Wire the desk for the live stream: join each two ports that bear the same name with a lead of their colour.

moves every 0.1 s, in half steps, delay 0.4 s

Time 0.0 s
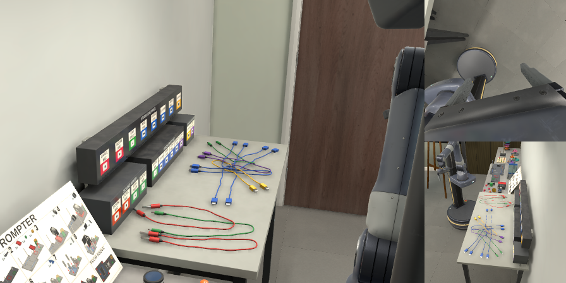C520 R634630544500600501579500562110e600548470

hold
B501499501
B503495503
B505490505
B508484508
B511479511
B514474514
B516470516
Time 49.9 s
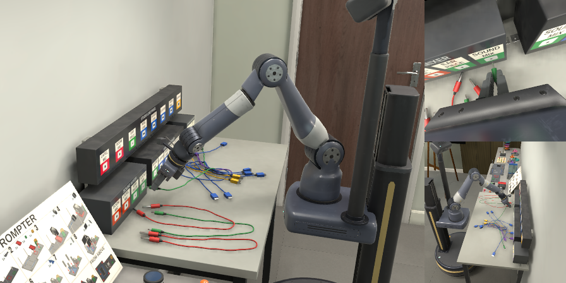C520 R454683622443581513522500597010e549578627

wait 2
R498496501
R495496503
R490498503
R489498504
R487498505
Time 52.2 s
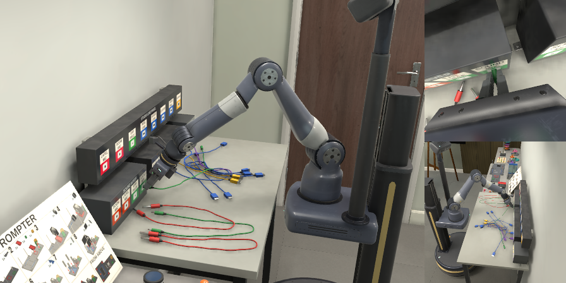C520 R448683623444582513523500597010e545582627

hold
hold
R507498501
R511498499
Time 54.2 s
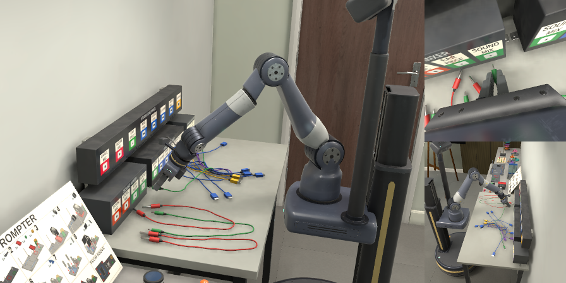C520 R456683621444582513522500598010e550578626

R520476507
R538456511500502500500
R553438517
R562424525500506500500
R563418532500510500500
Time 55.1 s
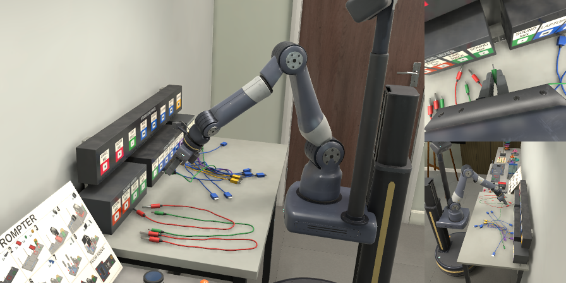C520 R467670625444582514524500597010e564569630

R556426565502538499500
R556432572502540499500
R552438579500542500500
R552444586500542500500
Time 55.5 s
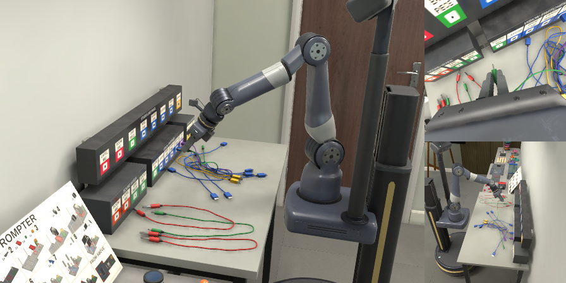C520 R480652634446581522539500592010e583562634

R553452592502542499500
R550460596502542499500
R549468598500540500500
R551474602500540500500
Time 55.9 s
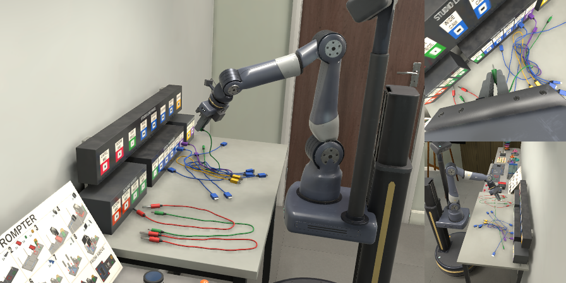C520 R492637649455582536563500577010e597559637

R552484604502542499500
R550494603502542499500
R551504602502542499500
R553512601502540499500
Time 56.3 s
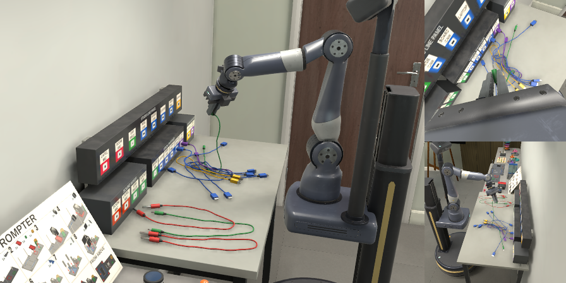C520 R504627673470582549586501552010e603559638

R552522599500540500500
R551530597500540500500
R549538594502540499500
R550544591502540499500
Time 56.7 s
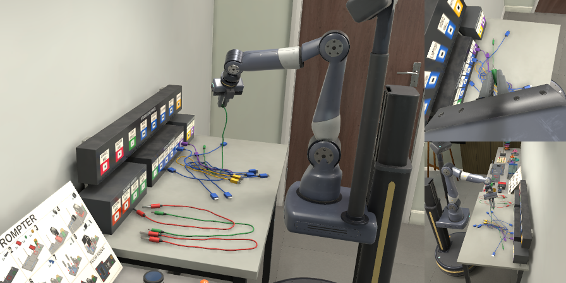C520 R515627694486582556597500524010e602559639

R549550585502538499500
R548554583502538499500
R549560581500538500500
R548564576501538502500
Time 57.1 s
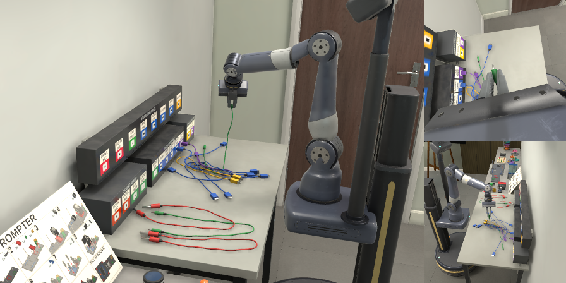C520 R525634715504582557600500494010e595560643

R547566573503534501500
R545568569502528499500
R544572567500522500500
R544572563500518500500
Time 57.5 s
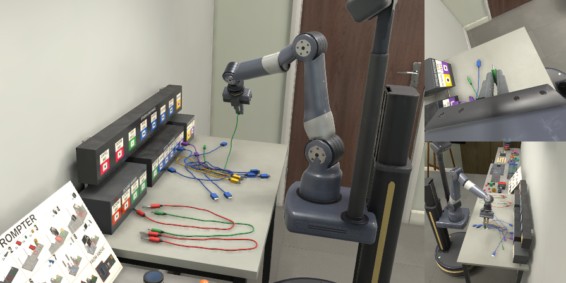C520 R536646734520582553594500465010e585562653

R543570558500512500500
R538566552500506500500
R530554543
R524542530
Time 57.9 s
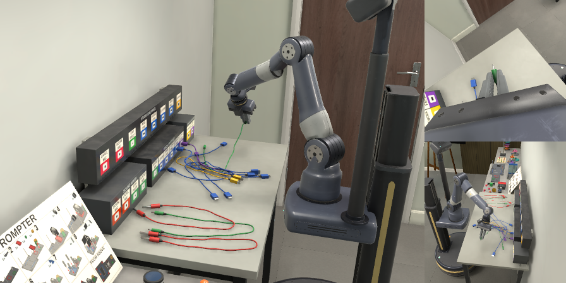C520 R544660747529582549586500448010e577568666

R516528521
R510518515
R506508506
hold
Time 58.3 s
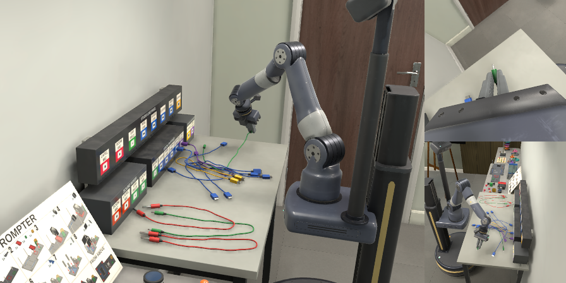C520 R552675760533582546582500443010e573575678

hold
R500498500
hold
hold
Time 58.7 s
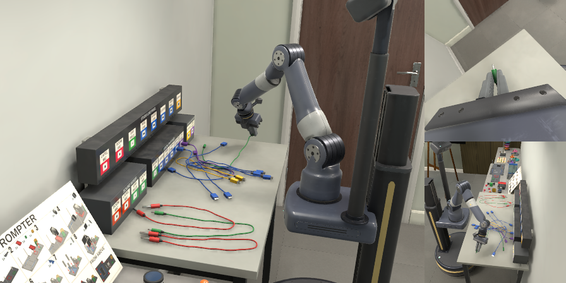C520 R554679763533582547582500443010e572577682

hold
hold
hold
R501500497
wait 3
R501506502
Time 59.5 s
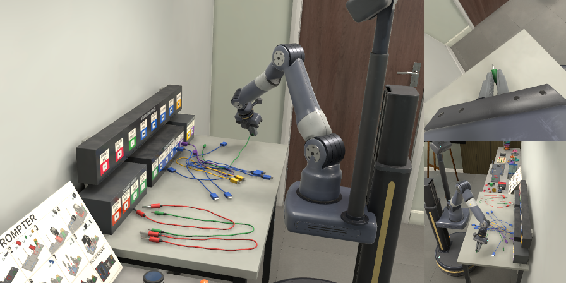C520 R554679763533582547582500443010e572577682

R505518504
R507534508501498502500
R508544511501496502500
R508546511501496502500
R507538508
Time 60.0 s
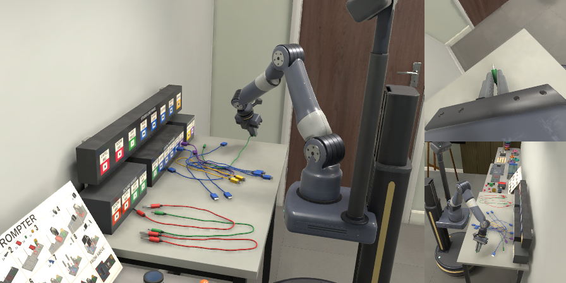C520 R554680763533582547582500443010e572577682

R505528504500498500500
R504516503
R503506501
hold
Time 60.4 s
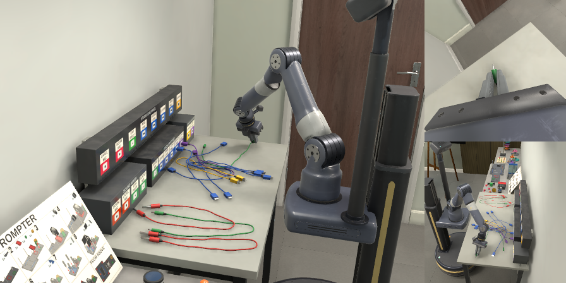C520 R556689765531582548583501445010e571581687

hold
R500498500500500500513
hold
hold
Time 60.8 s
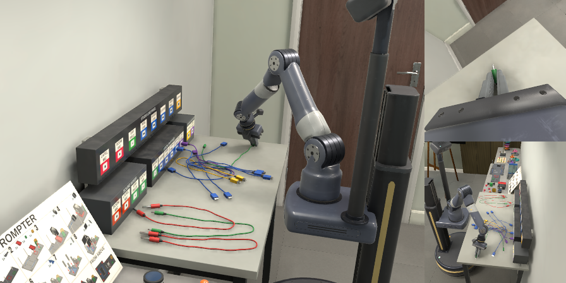C520 R556693766531582548584501446010e570583689

hold
R500494496
R497486490
R489470483500500500511
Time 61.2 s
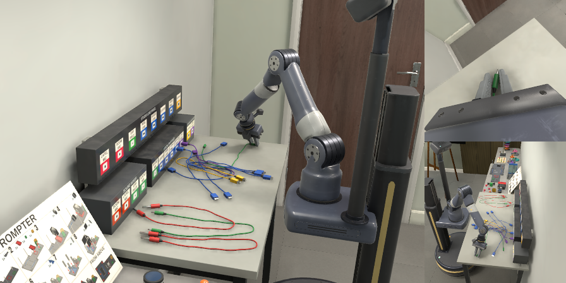C520 R556693766531582548584501446023e570583689

R478452473
R462442468502496499500
R449442469500494500500
R432450476500492500500
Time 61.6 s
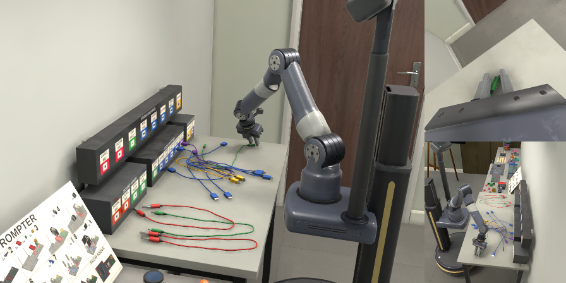C520 R556691765531582548584501446023e570582688

R421468489500490500500
R411488501500490500500
R408504511500490500500
R416518517500490500500
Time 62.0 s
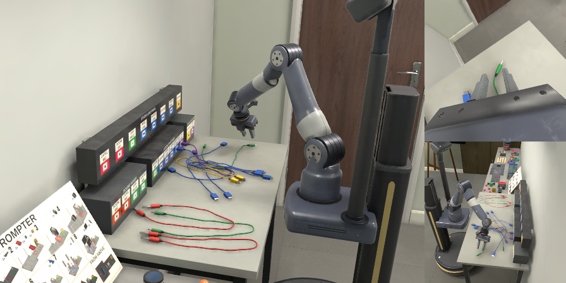C520 R546678758529582549586501448034e570577680

R434530518
R457534517501496502500
R480534513
R494528510
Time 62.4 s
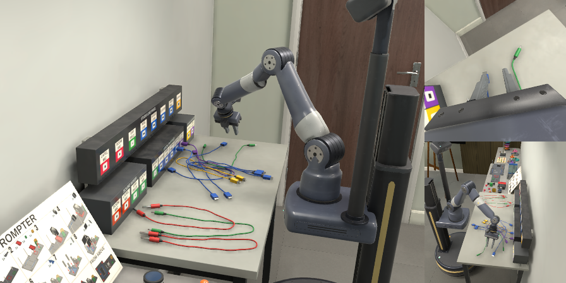C520 R529676758526582551589500454034e563580679

R501520506
R504510503
hold
hold
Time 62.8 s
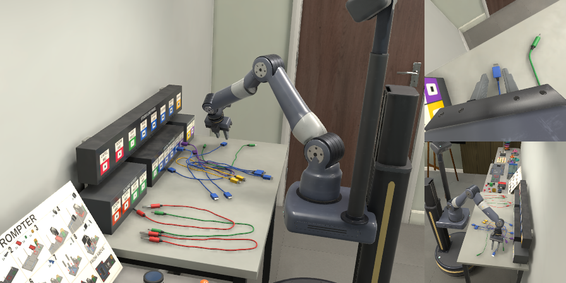C520 R518684762524582552590501457034e555588683

hold
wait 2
R502502499500506500500
R503504501500512500500
R504510503502512499500
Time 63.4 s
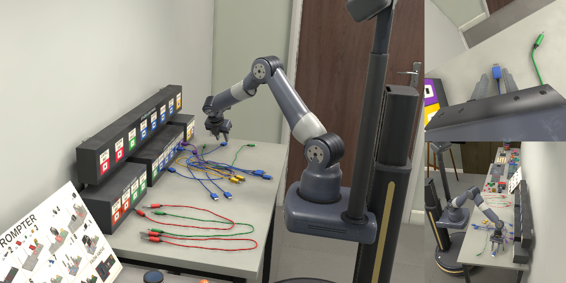C520 R519687762524582552590501457034e554589684

R505516502502512499500
R505520504500508500500
R506522506
R505516504
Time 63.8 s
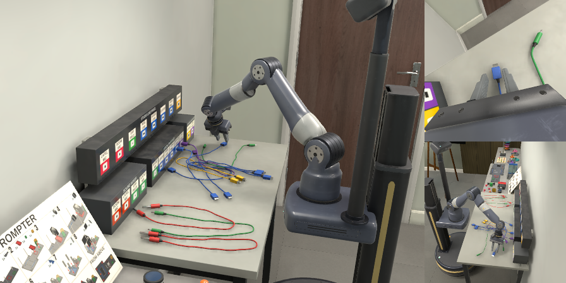C520 R519687763527582551588501452034e553590685

R504510503
hold
hold
R503500501500500500466
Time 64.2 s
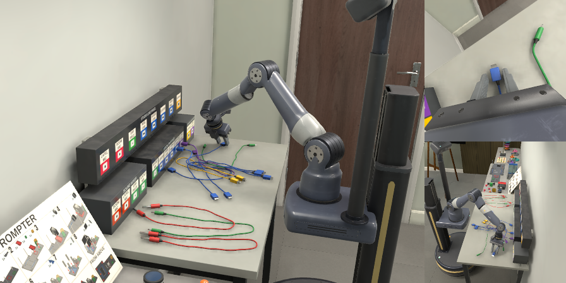C520 R520692764529582550586501448034e552594687

hold
hold
hold
hold
hold
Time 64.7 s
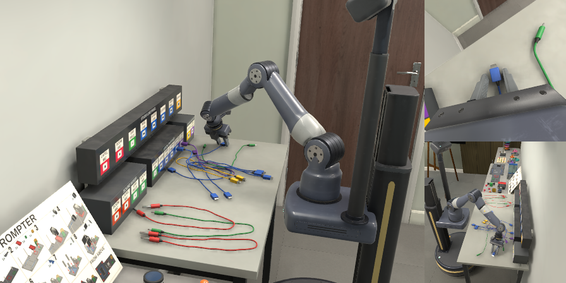C520 R520693764529582549586500448030e551595688

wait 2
R502488499
R502472499
R498446496500498500500
R493422492500492500500
R484410479500472500500
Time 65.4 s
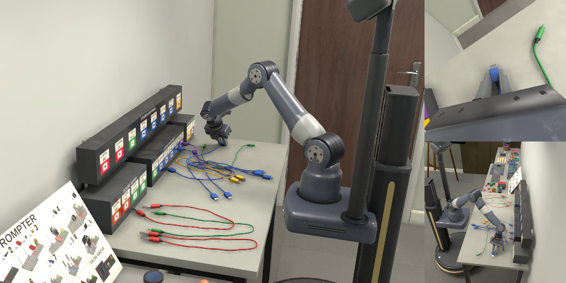C520 R520693764529582550586500448019e551595688

R474406469500452500500
R463416457500438500500
R453426448500428500500
R447438440499424498500
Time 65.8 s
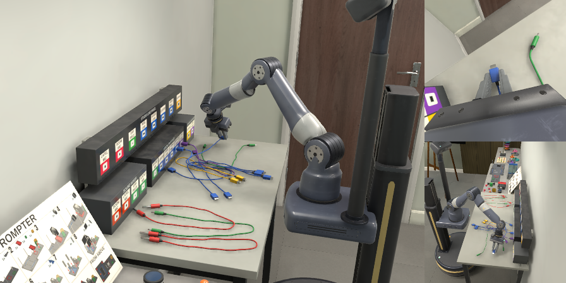C520 R519682763528582550587500451019e554589684

R441448434499422498500
R439458435498424501500
R441466434498428501500
R442472436498430501500
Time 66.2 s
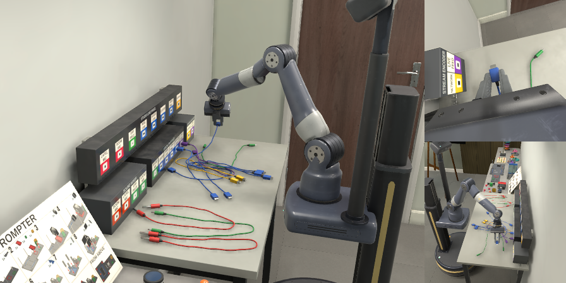C520 R511664755504581558600500493019e565575672

R444476439500434500500
R444478444500436500500
R441480443498436501500
R436480442498438501500
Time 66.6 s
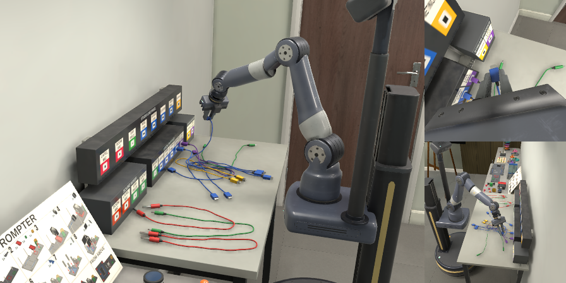C520 R498654740472581551588500548019e573568663

R430480438500440500500
R425484443500454500500
R426488452498472501500
R438496470
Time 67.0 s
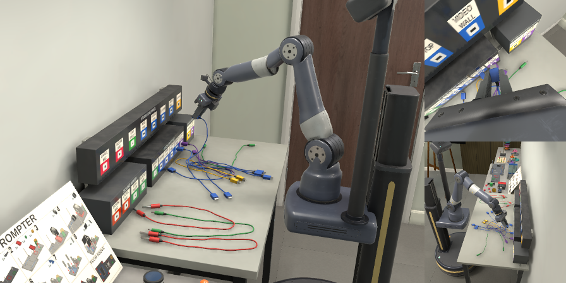C520 R486649727452581532555500584019e575567660

R454502487
R471506497
R482504501
R492502502
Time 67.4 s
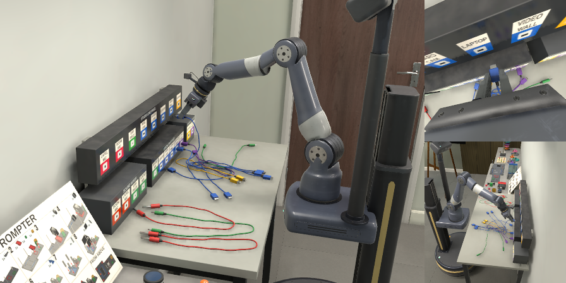C520 R470646714444581514524500597019e569569661

hold
hold
hold
hold
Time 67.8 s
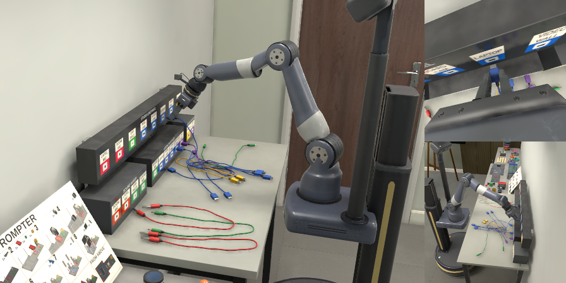C520 R462647712443581513523500597019e564572662

hold
R503498501500498500500
hold
hold
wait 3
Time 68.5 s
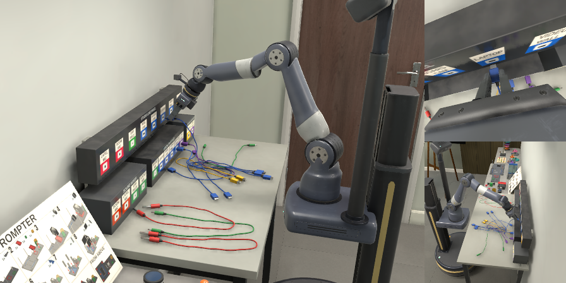C520 R462647713443581513523500597019e564572663

hold
R497498499
R494498501503500501500
R492498502
R490498503
R486500503
R484500504
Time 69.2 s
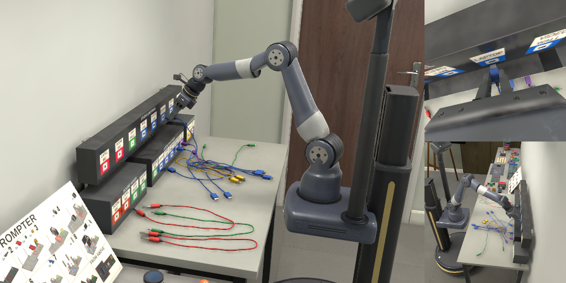C520 R461647713443581513522500598019e563572663

R484498504499500503500
R480498504500500504500
R478498505501500506500
R472498506
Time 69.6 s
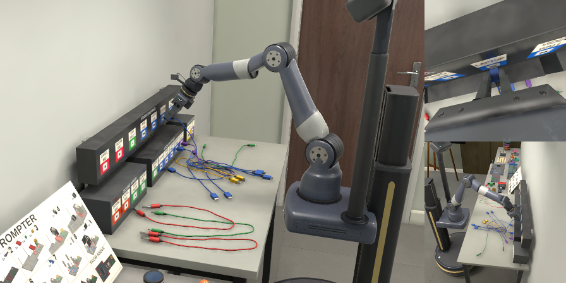C520 R459647713443581514522499598019e561574663

R472498506502500508500
hold
hold
R488498502502500504500
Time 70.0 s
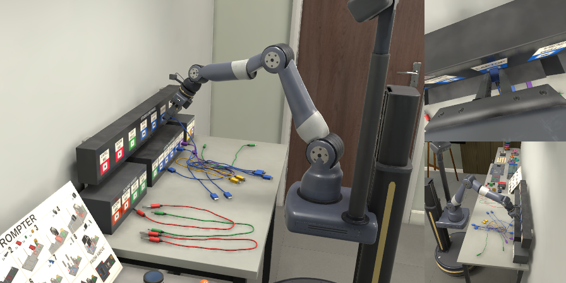C520 R458647714443581513522500597019e560575664

R502498499501500502500
R504498498501500502500
R504498498
R502498499500500500500
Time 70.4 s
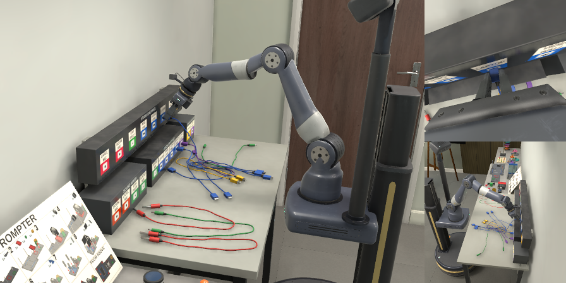C520 R458647714443581513522500597019e559575664

hold
hold
hold
R504498498
R505498497
